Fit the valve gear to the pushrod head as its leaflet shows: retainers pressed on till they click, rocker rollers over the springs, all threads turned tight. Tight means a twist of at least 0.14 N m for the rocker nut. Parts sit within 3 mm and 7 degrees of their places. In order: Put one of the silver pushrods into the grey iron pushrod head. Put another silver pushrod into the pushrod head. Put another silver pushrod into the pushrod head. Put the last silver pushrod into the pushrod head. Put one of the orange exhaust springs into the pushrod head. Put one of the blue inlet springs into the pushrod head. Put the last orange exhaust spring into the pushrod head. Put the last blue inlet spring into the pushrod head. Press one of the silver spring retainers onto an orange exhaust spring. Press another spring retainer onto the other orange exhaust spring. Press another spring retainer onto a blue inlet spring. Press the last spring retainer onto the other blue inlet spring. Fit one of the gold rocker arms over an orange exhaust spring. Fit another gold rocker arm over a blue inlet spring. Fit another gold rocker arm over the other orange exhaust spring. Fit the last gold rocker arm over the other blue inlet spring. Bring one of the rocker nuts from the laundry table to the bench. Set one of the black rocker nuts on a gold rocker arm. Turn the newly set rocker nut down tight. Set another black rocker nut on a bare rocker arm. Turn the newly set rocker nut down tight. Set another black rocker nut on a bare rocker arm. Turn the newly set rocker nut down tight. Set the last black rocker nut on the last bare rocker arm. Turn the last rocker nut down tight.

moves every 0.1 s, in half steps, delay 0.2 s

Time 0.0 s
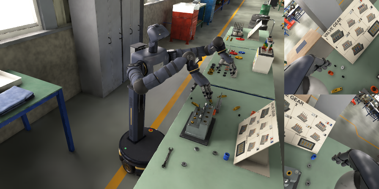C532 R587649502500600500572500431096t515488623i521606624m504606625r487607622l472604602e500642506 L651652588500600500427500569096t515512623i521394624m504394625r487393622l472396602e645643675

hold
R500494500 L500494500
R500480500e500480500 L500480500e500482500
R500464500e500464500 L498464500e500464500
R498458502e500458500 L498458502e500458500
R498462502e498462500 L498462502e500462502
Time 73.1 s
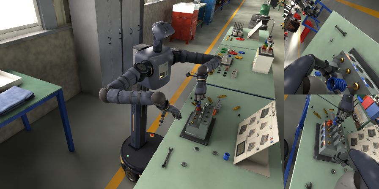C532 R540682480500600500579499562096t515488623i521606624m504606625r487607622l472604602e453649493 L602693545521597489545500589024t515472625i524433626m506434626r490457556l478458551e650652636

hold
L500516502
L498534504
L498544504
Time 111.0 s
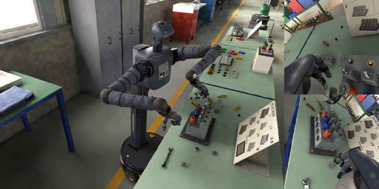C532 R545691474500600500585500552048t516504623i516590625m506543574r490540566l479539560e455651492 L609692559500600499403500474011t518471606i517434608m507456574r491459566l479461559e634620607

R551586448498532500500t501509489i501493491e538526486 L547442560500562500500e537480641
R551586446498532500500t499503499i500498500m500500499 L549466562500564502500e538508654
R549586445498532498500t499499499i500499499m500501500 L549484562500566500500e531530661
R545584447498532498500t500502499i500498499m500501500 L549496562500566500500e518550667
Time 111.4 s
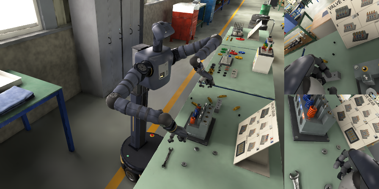C532 R555710462499600501595500531028t516517607i516576608m506543574r490540566l479539560e463657489 L618676570500600500401500516011t518471606i517434608m507456574r491459566l479461559e640609632

R538576454498528500500t501508497i501493497m500500499r500500498l500500499 L549504562500566500500e502566669
R530564465498520500500t501502499i500499500m500499500r499500500l500501500 L549508562500566500500
R518552482496512500500t500499500l500500501 L549510564502566500500
R507538493t500497500m500500501r500500501l500500501 L549510564502566500500
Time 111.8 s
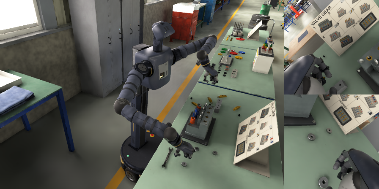C532 R565727451500600501600500509022t516521606i517572607m506544574r490540565l479539559e473664486 L629675584499600500421500562011t518471606i517434608m507456574r491459566l479461559e644619669

R500518496t500499500 L547510562500566500500
L547510560498564500500
L547510558500564498500
L547510558500564498500
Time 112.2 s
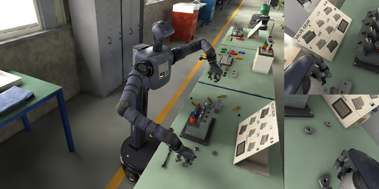C532 R566734450500600500600500506025t516519606i516574607m506544575r490540566l479539560e477668486 L640678598499600500461499592011t518471606i517434608m507456574r491459566l479461559e635636698

L549510560500566500500
L549510560500566500500
L544510554498560500500
L537508547500552500500
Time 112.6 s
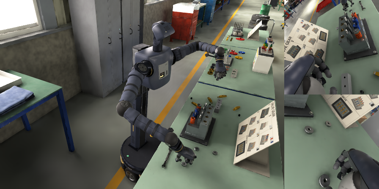C532 R566734450500600499600500506025t516519606i516574607m506544575r490540566l479539560e477668486 L652680613500600500515500599011t518471606i517434608m507456574r491459566l479461559e627644708

L528506536502542498500
L519504524500530498500
L508502513500514500500
L503500504502504500500
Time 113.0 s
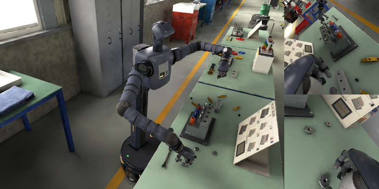C532 R566734450500600499600500506025t516519606i516574607m506544575r490540566l479539560e477668486 L658682620500600499543501590011t518471606i517434608m507456574r491459566l479461559e629644706

L500500500
hold
R500502500
R498512500502502500500
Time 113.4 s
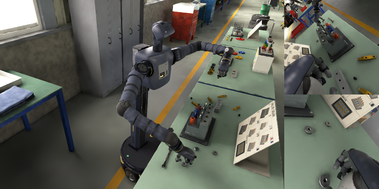C532 R566734450500600499600500506025t516519606i516574607m506544575r490540566l479539560e477668486 L659682622500600500547500588011t518471606i517434608m507456574r491459566l479461559e629643705

R498524500
R498528498
R498526500
R498524500
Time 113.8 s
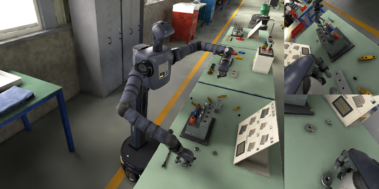C532 R566738449500600500600500505025t516519606i516574607m506544575r490540566l479539560e478669486 L659682622500600500547500588011t518471606i517434608m507456574r491459566l479461559e630643705

R500520500
R502512500
hold
hold
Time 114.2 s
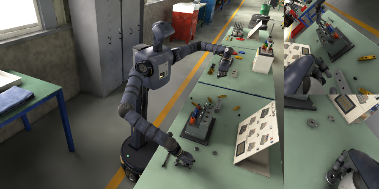C532 R566742449500600500600500505025t516519606i516574607m506544575r490540566l479539560e479672487 L659682621500600500547500588011t518471606i517434608m507456574r491459566l479461559e630643705

R498502500t500504500i500496500
hold
Ri500496500
Rt500502500i500496501
Rt500503500i500496501
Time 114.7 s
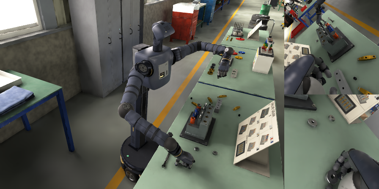C532 R566743449500600500600500505020t517522606i517571607m506544575r490540566l479539560e479672487 L659682621500600500547500588011t518471606i517434608m507456574r491459566l479461559e630643705

Rt501503500i501496501
Rt501503500i501495500
Rt500499500i500499500
Rt500502499i500497499m500500498r500500498l500500498
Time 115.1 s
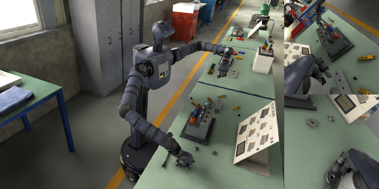C532 R566742449500600500600500505015t517525606i517567608m506544575r490540566l479539560e479672487 L659682622500600500547500588011t518471606i517434608m507456574r491459566l479461559e630643705

Rt500503498i500497498m500500497r500500497l501500497
R500498502m500500497
R502482504500502500500t500504499i501495499m500500497r500500497l501501497
R505462511500506500500m500500497r500500497
R512452536500518500500m500500497l501500498
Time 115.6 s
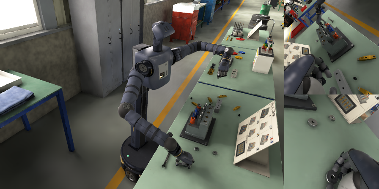C532 R566743450500600500600500505014t517526606i517567607m506544572r490540563l479539557e479672487 L659682621500600500547500588011t518471606i517434608m507456574r491459566l479461559e630643705

R519448561500532500500m500500497r500500497l500500498
R523448573500538500500
R525452578500540500500m500500497r500501497l500500498
R527452580502542500500e494500501
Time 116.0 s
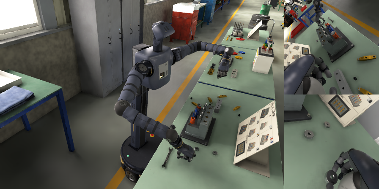C532 R568733457500600500600500491014t517526606i518566608m506544568r490540560l479540555e473666487 L659682621500600500547500588011t518471606i517434608m507456574r491459566l479461559e630643705

R528446584502546500500m500500497r500501498l500501498
R529444590500550500500
R531440592500552500500
R531440594500552500500i501494498m500501498r499501499l500501499
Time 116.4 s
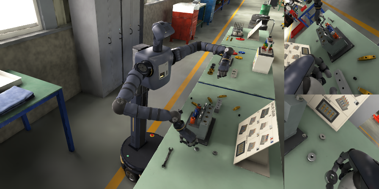C532 R574722475499600501592501460014t517526606i518566608m506544565r490541558l479540553e472665487 L659682621500600500547500588011t518471606i517434608m507456574r491459566l479461559e630643705

R533440595500552500500
R533440595500552502500e626512491
R531442594502552502500r500502499e645500501
R529452590502548502500e647488514
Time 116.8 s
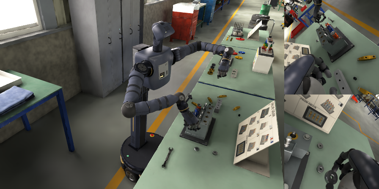C532 R581709496501600500569499428014t517526606i518566608m506545563r490542556l478541551e488670485 L659682621500600500547500588011t518471606i517434608m507456574r491459566l479461559e630643705

R528474584502542504500e633456514
R521498563500532504500e600430510
R509522529500518504500e550448506
R501530508e512478499
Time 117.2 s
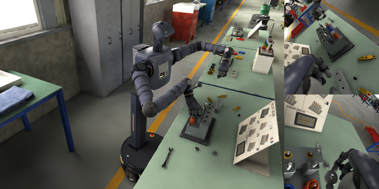C532 R587699516501600500539500408014t517526607i518566608m506545563r490543556l478542551e517666486 L659682621500600500547500588011t518471606i517434608m507456574r491459566l479461559e630643705

R498518502502502500500
hold
R500500500
hold
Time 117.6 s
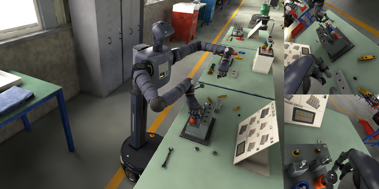C532 R588703519500600500531500405014t517526607i518566608m506545563r490543556l478542551e524659487 L659682621500600500547500588011t518471606i517434608m507456574r491459566l479461559e630643705

R500504500
R500510500e502494500
R500514498e500488498
R500514498e502488500
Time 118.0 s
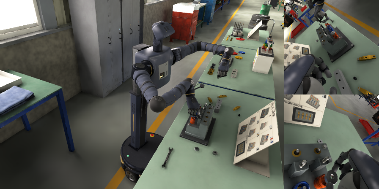C532 R589704520500600500531500405014t517526607i518566608m506545563r490543556l478542551e524659487 L659682622500600500547500588011t518471606i517434608m507456574r491459566l479461559e630643705

R500514500e502490500
R500516500e502492500
R500514500e502494500
hold
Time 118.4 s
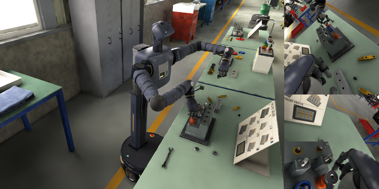C532 R589707519500600500531500405014t517526607i518566608m506545563r490543556l478542551e524657486 L659682621500600500547500588011t518471606i517434608m507456574r491459566l479461559e630643705

hold
hold
hold
R500500500t500502499i501495498
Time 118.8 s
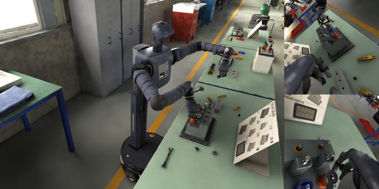C532 R589709519500600500531500405014t517526607i518566608m506545563r490543556l478542551e524656486 L659682621500600500547500588011t518471606i517434608m507456574r491459566l479461559e630643705

Rt500501499i500498499
Rt500499500i500501500e500488498
Rt500498500i500502500
Rt500496501i500503500
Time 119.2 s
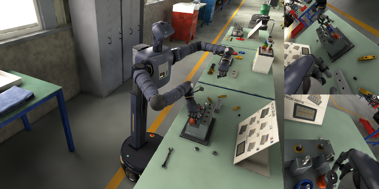C532 R589709519500600500531500405014t517526607i518567608m506545563r490543556l478542551e524656486 L659682621500600500547500588011t518471606i517434608m507456574r491459566l479461559e630643705

Ri500503500
Rt500498500m500500501
Rm500499505r500499502l500499501
Rm500498507r500498506l501498505
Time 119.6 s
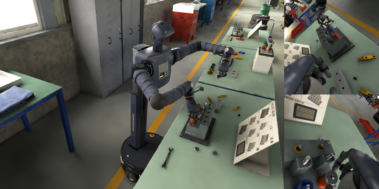C532 R589709519500600500531500405020t517522607i518570608m506545563r490543556l478542551e524655486 L659682621500600500547500588011t518471606i517434608m507456574r491459566l479461559e630643705

R500494500i499500499m500498508r500498504l500498504e500488498
R500490500m500500506r500498507e502478498
R500488502m500501504l501499503e502476498
R500488502m500501503r500499505l501499503e504478500
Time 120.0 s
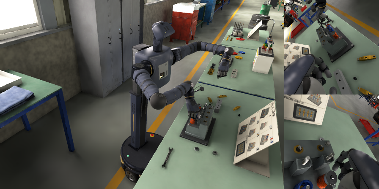C532 R589708519500600500531500405019t517522607i517571608m506543570r490541560l478540555e524654486 L659682621500600500547500588011t518471606i517434608m507456574r491459566l479461559e630643705

R500492500r500500502
Rr500500501l500500502
hold
hold
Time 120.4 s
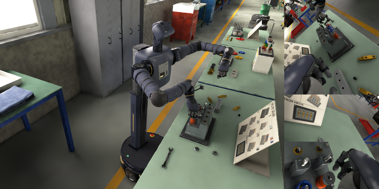C532 R589706520500600500531500405020t517522607i517571607m506544574r490540566l479538558e525650486 L659682622500600500547500588011t518471606i517434608m507456574r491459566l479461559e630643705

Rt500506499i500495500
Re502488500
hold
R498498500t500502500i500495500
Ri500495500
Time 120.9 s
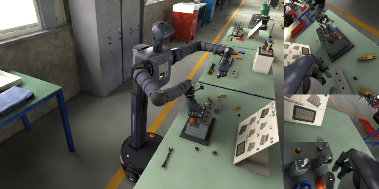C532 R589706519500600500531500405013t517527606i517567608m506544574r490540566l479539559e525648486 L659682621500600500547500588011t518471606i517434608m507456574r491459566l479461559e630644705

Rt500501500
Rt500503500i500498500
Rt500504500
Rt501502499i501496499m500500499
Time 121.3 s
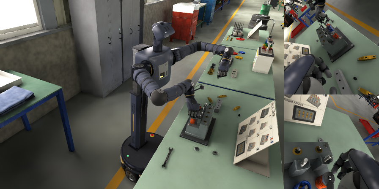C532 R589706519500600500531500405009t517529606i518562608m506544574r490540566l479539559e525648486 L659682621500600500547500588011t518471606i517434608m507456574r491459566l479461559e630644705

Rt500501500i500499500m500500501
R500500500t501501499i501497499m500500499
Rt500501501i500502501m500500501e504488500
R500502500i500501500
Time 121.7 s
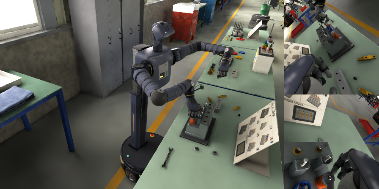C532 R589706519500600500531500405005t517532606i518560608m506543574r490540566l479539559e525648486 L659682621500600500547500588011t518471606i517434608m507456574r491459566l479461559e630644705

R500508500
R500514500
R500514500
R500518500
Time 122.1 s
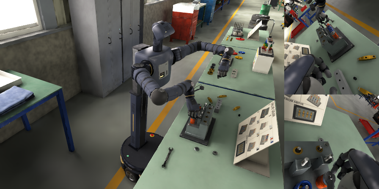C532 R589707519500600500531500405005t518532606i518561607m506543575r490540566l479539559e525647486 L659682622500600500547500588011t518471606i517434608m507456574r491459566l479461559e630643705

R500524500
R500526500t500499501i499500502e506504503
R500524498i499501502e504506502
R500524498t501502501i500499501m500500499e504510502
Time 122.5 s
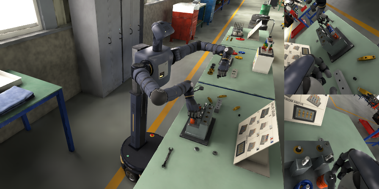C532 R589708520501600500531499405004t517533605i518562606m506543575r490540566l479539559e525648486 L658682622500600500547500588011t518471606i517434608m507456574r491459566l479461559e630643705

Rt501505500i500496500m500500497r500500497l500501498
Rt502507498i501494499l501501497
Rt502508498i501493498m500500497r500500497
Ri501494499m500500497r500500497l501501498
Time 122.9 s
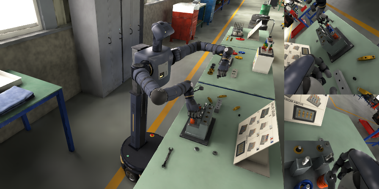C532 R589708520501600499531499405004t517534604i518562606m506544573r490540564l478539558e525647486 L658682622500600500547500588011t518471606i517434608m507456574r491459566l479461559e630644705

R500516502t501504500i500496500
R500508500t501499502i500500502m500500501r500500501l500500501
R500498500t500493503i499505503l500499503
R500490500t500491503i499507503l500498503
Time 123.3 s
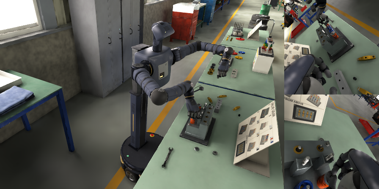C532 R589708519501600500531499405000t517538603i519559604m506544570r490540561l479540555e525647486 L658682622500600500547500588011t518471606i517434608m507456574r491459566l479461559e630644705

R500486500t500491503i499508503m500500502r500500502l500499502
Rt500496501i499504501m500500502r500500502l500500502
R498496500m500500503
Ri500499500r500500502
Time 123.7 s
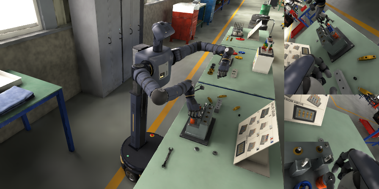C532 R589706519500600500531500405011t517529607i518566608m506543572r490540564l479539558e525646486 L659682621500600500547500588011t518471606i517434608m507456574r491459566l479461559e630644705

Ri500499500
R500490500t499492500i499507500
R500468500500498500500t499491501i499509500
R502458486500488500500
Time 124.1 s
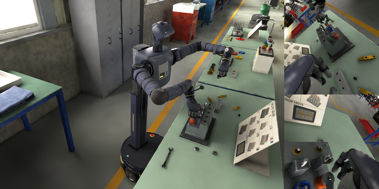C532 R589706519500600500531500405011t517528606i517566608m506543574r490540566l479539560e525646486 L659682621500600500547500588011t518471606i517434608m507456574r491459566l479461559e630644705

R503468460500470500500t500497500
R503492438500454500500t500499499e410486475
R503524422500442500500e396504477
R506544414500434500500e393520483
